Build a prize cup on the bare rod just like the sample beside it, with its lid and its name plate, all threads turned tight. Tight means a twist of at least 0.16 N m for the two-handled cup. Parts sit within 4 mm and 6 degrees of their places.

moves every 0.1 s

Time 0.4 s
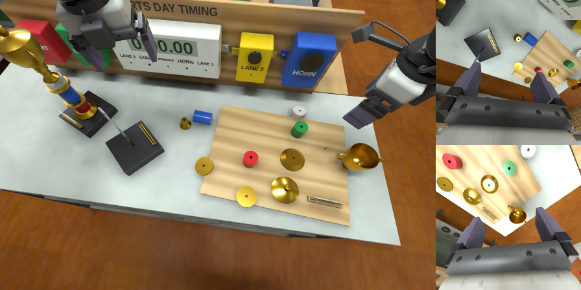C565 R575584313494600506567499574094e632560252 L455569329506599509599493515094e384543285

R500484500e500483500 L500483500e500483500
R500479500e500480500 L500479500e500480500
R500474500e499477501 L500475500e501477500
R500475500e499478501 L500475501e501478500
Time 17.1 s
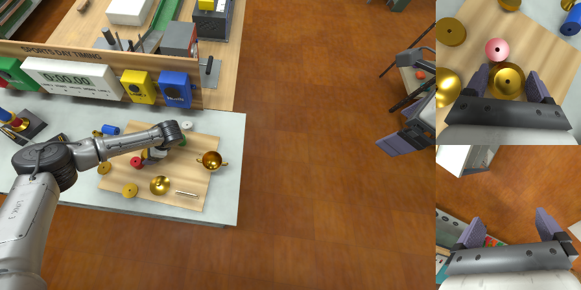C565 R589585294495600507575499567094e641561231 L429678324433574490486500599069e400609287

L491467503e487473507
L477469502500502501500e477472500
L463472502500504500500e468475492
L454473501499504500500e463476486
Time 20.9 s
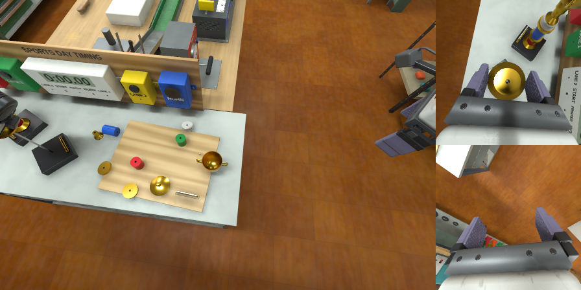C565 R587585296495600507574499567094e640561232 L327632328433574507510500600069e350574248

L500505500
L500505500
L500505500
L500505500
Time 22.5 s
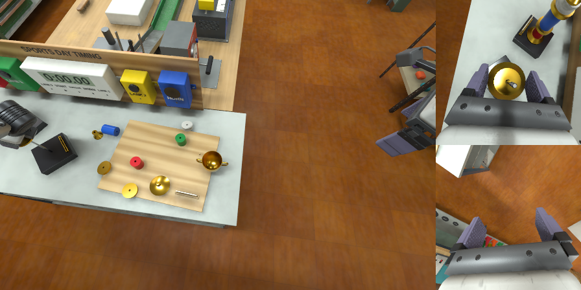C565 R589585294495600507575499566094e641561231 L329650330433573510511496599069e353578253

L500549499
L500548499501500500500
L501543500
L501536500
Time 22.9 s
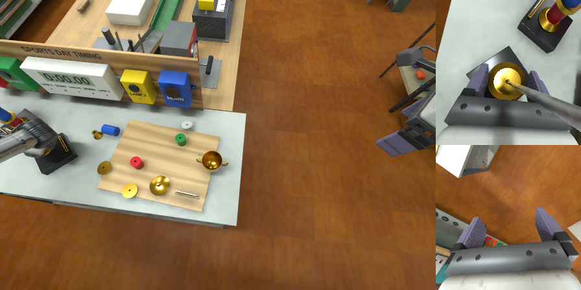C565 R589585294495600507575499566094e641561231 L329671329433573512510494599069e358587259

L500526500
L500517500500500500513
L500508500
hold
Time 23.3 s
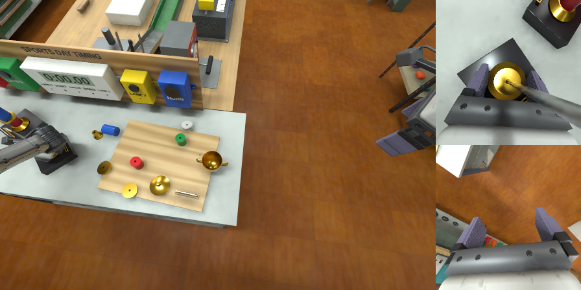C565 R589585294495600507575499567094e641561231 L329679330433573512510494599070e361592262

hold
hold
hold
hold
hold
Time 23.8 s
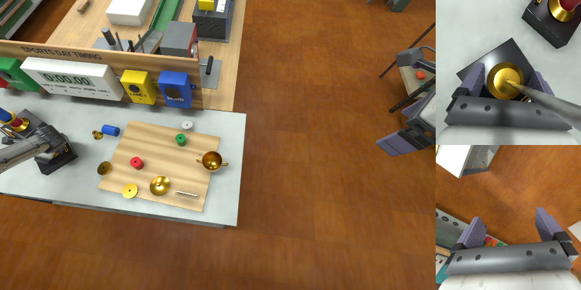C565 R589585294495600507575499567094e641561230 L329679330433573512510494599082e361592262

L514492496
L529483494500501500484
L540480494501504501500e491483492
L545481494501508502500
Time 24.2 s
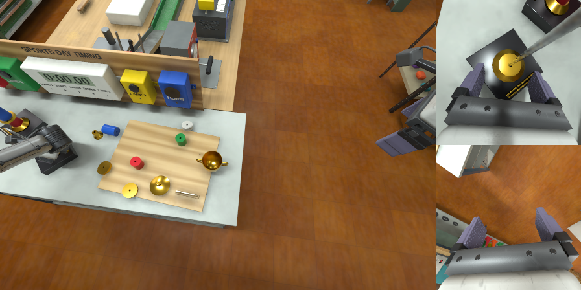C565 R589585294495600507575499566094e641561231 L339673327433573514513493599082e358588259

L545488494501513503500
L541495494502516503500
L539498495502517503500
L538499496502517504500
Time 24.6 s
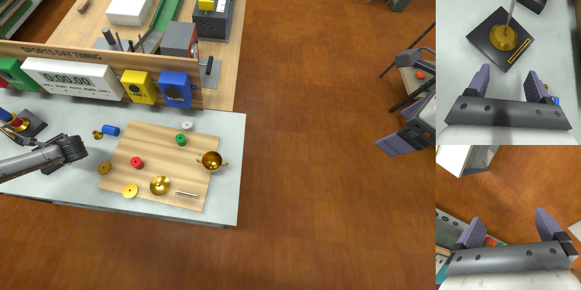C565 R589585294495600507575499567094e641561231 L358670325435569530535492593066e356586256

L539499496502517504500
L540499495501517504500
L540499495501517504500
L539499495502517504500e504503506
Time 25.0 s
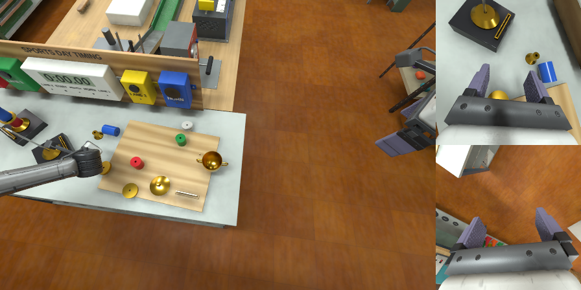C565 R589585294495600507575499566094e641561230 L376670322441564548558493581066e357588257

L539499495502517503500
L540499495502517503500
L540499494502517504500
L540499495502518504500
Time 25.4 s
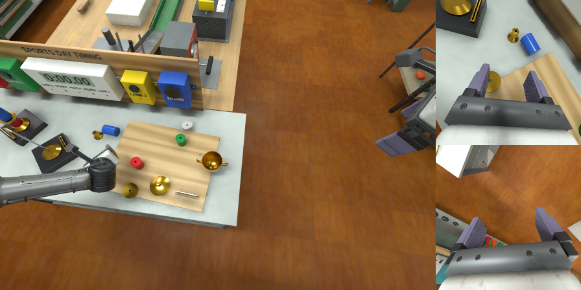C565 R589585294495600507575499567094e641561231 L393669319452560565578494563066e359590259

L540499495502518504500
L540499494502517504500
L540499494502516503500e510506512
L537499495502516503500
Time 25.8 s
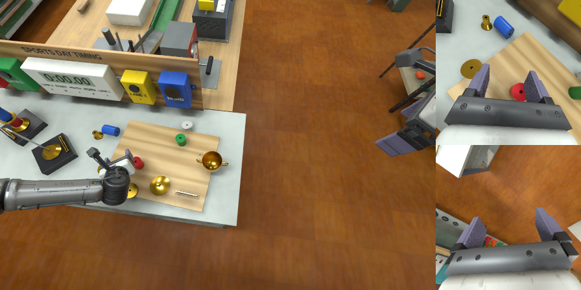C565 R589585294495600507575499566094e641561231 L411669316468555577591497540066e363594263

L530499496501513503500
L521500496500509502500
L511500498501505501500
hold
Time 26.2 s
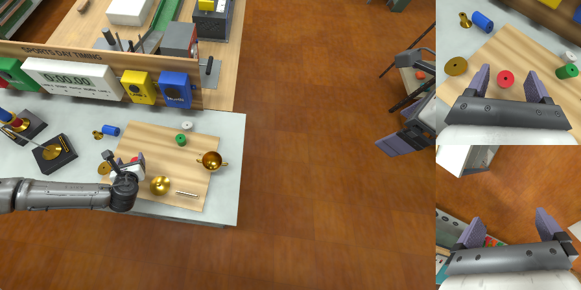C565 R587585296495600507574499567094e640561232 L419669315477553582596500527066e364596265

hold
hold
L498510505499500500490
L497519509
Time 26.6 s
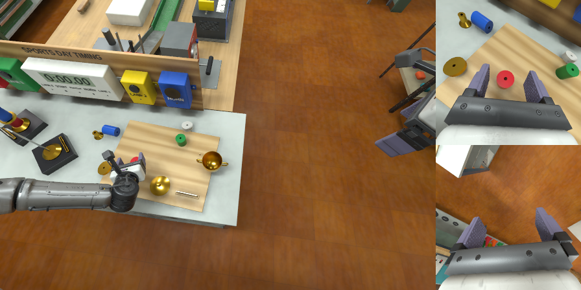C565 R587585296495600507574499567094e640561232 L418670315477553582596500527066e365597265

L498521507
L498520503
L499518501
L500516500
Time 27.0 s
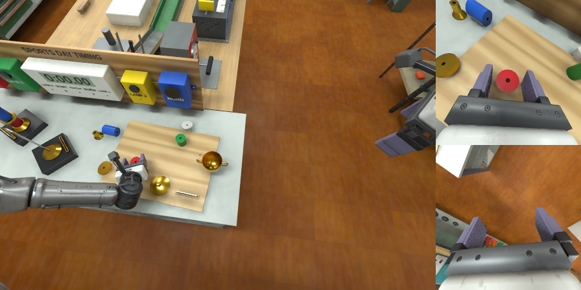C565 R587585296495600507574499567094e640561232 L418679318477553581596500527056e368601267

L500509500
L500503500
hold
L500500500500500500460
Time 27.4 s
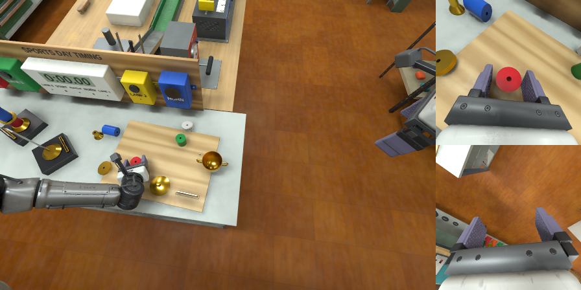C565 R587585296495600507574499567094e640561232 L418682318477553581596500527056e369602267

L500499500500500500460
L500499500500500500460
L500500500
L500500500500500500460
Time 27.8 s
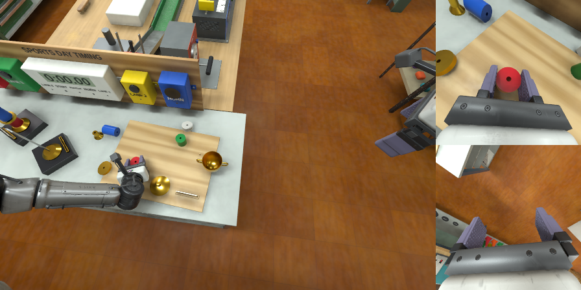C565 R587585296495600507574499567094e640561232 L418681318477553581596500527040e369602267

L500500500500500500490
L500498500500500500490
L499486500500500500490e495490501
L497472500e489481498
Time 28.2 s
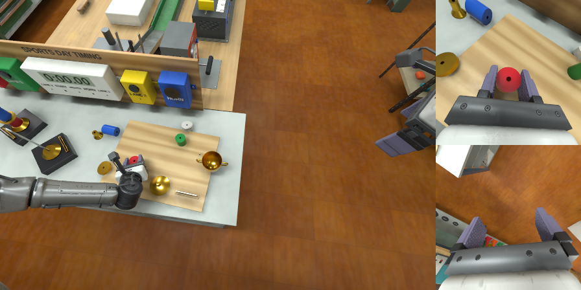C565 R589585294495600507575499566094e641561231 L419679318478553582597500526040e369600268

L487465502500498500500
L476466503500496500500
L465469505500495500500
L458470506501494500500
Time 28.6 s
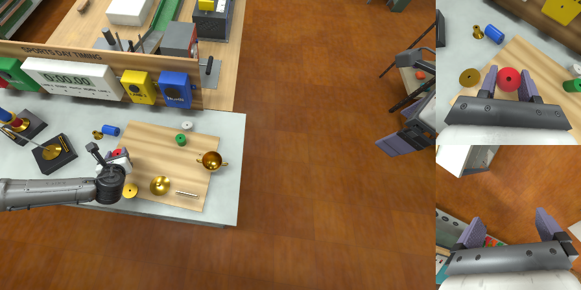C565 R589585294495600507575499566094e641561230 L410664319474554580595500531040e360590261

L455471506501494500500
L454472505500494500500
L454471505500493500500
L455471505500493500500
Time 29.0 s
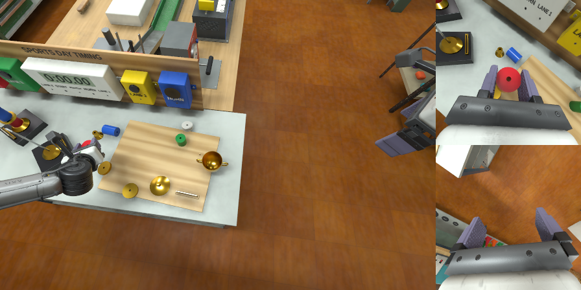C565 R589585294495600507575499567094e641561230 L387650322465553577591500541040e351579247

L455472506500494500500
L455472506500494501500
L454471506501493501500
L455471505501493500500
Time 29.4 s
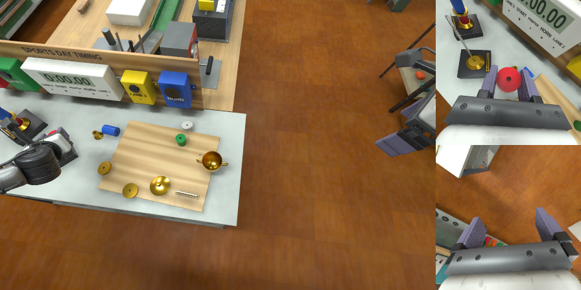C565 R589585294495600507575499567094e641561230 L367637325457553573587500550040e346573235

L455472505500494500500
L455473505500494500500
L455476506500494500500
L456482506500495500500
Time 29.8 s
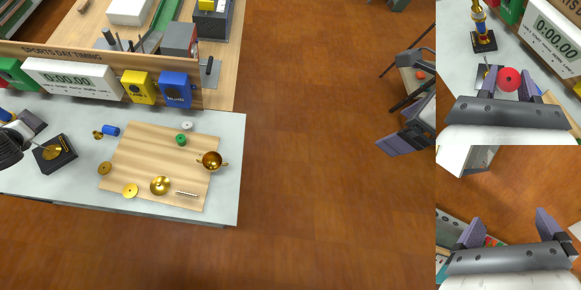C565 R589585294495600507575499566094e641561230 L347626328452553569582500557040e344569226

L460491505
L464498505500499500500
L469502505
L476504504
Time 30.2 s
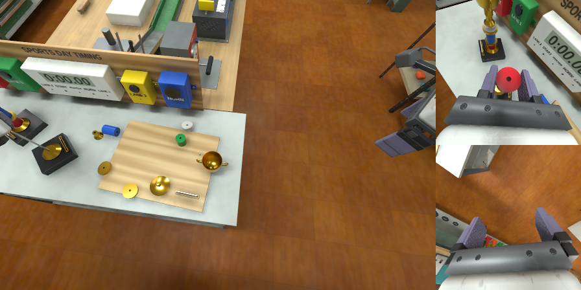C565 R589585294495600507575499566094e641561230 L332626330450553569581500559040e344568224

L486503502
hold
hold
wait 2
L500501500
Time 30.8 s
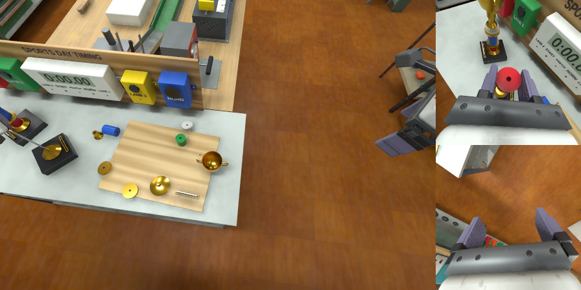C565 R589585294495600507575499567094e641561230 L330626331450553569581500559040e344568225

L500503501
L500505501
L500505500
L500505499
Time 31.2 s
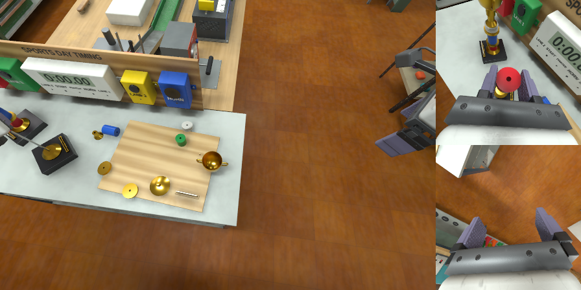C565 R589585294495600507575499567094e641561230 L330628331450553569581500559040e344569226

L500505500
L500505500
L500505500
L500505500
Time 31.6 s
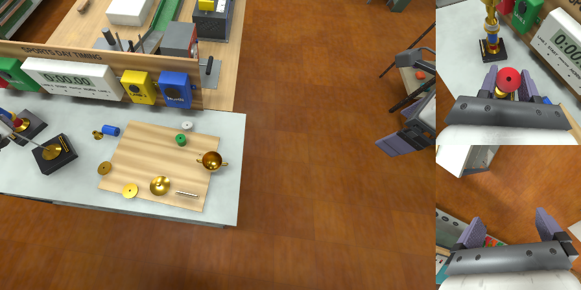C565 R589585294495600507575499567094e641561230 L330630331450553569581500559040e344569226

L500505500
L500505500
L500505500
L500504500
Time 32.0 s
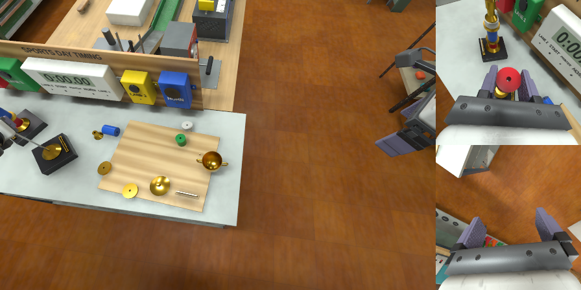C565 R589585294495600507575499567094e641561231 L330632331450553569581500559040e344570227

L500504500
L500503500
hold
hold
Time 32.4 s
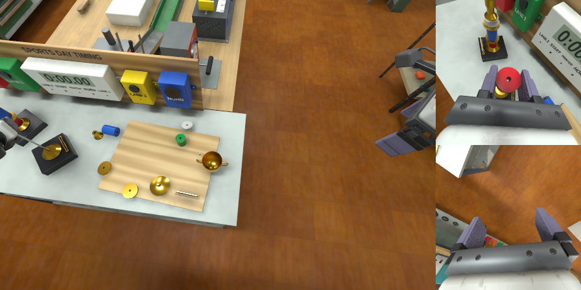C565 R589585294495600507575499567094e641561230 L330634331450553569581500559040e344570228

L500516500
L500533500501500499500
L501541500502500498500
L500544499
